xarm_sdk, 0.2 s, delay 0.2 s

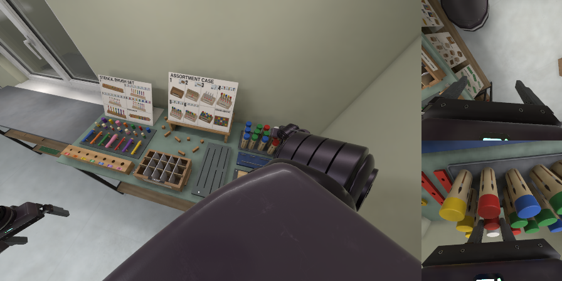R 258 -709 925, 32 -47 -82, 83 56 0, 35. L 510 342 1068, 0 0 -100, 0 100 0, 110. Base. Head -41 54. Camera 109 -48 1632, 44 -38 -81, -65 -76 0
right.set_servo_cartesian([258.2, -709.0, 924.8, 180.0, 34.4, 124.1])
right.set_gripper_position(271)
left.set_servo_cartesian([509.7, 342.0, 1067.7, -179.9, -0.1, -180.0])
left.set_gripper_position(850)
base.move(0.0, 0.0, 0.0)
head.move(-40.7, 54.3)

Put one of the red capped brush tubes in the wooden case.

right.set_servo_cartesian([258.4, -708.8, 937.8, 179.9, 34.4, 124.1])
right.set_gripper_position(235)
base.move(-0.1, -0.1, 0.0)
